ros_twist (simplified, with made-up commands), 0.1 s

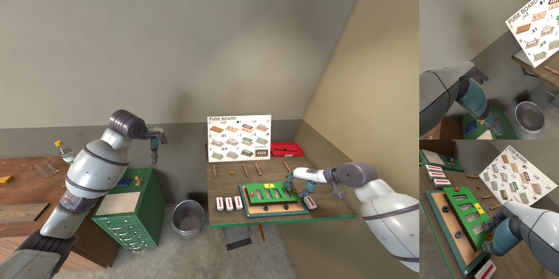R 563 -379 77, -1 -1 -100, 77 63 -1, 27, tips 21 34 153, 33 81 154, 9 82 154. L 650 298 210, 0 0 -100, -100 0 0, 119, tips 21 13 152, 30 -130 154, 6 -130 154. Base. Camera 142 6 682, 79 6 -61, 8 -100 0

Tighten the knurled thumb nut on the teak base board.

right_twist: {linear: {x: 0.000, y: 0.000, z: 0.000}, angular: {x: 0.00, y: 0.00, z: 0.00}}
right_gripper: {position: 0.026}
right_thumb: {thumb_x: 0.004, thumb_y: 0.015, thumb_z: 0.008}
right_index: {index_x: 0.000, index_y: 0.000, index_z: 0.000}
right_middle: {middle_x: 0.000, middle_y: -0.018, middle_z: 0.000}
left_twist: {linear: {x: 0.000, y: 0.000, z: 0.000}, angular: {x: 0.00, y: 0.00, z: 0.00}}
left_gripper: {position: 0.119}
left_thumb: {thumb_x: 0.000, thumb_y: 0.000, thumb_z: 0.000}
left_index: {index_x: 0.000, index_y: 0.000, index_z: 0.000}
left_middle: {middle_x: 0.000, middle_y: 0.000, middle_z: 0.000}
cmd_vel: {linear: {x: 0.000, y: 0.000}, angular: {z: 0.00}}
